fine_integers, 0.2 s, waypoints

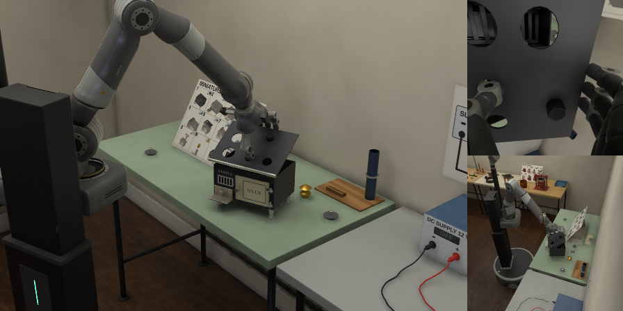R 594 -287 236, 57 2 -82, 82 1 57, 113, tips 0 -70 176, 30 67 178, 0 67 178, -30 67 178. Base. Camera -1129 -1229 1057, 78 47 -41, 52 -86 0
59425,-28701,23560,18646,18995,5961,11346,0,-6953,17564,3034,6727,17814,0,6724,17834,-3034,6722,17831,0,0,0

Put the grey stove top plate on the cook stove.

59296,-28650,21643,18794,18925,5834,9867,0,-3853,17581,3034,5107,17867,0,4982,17910,-3034,5080,17909,-97,-1,0
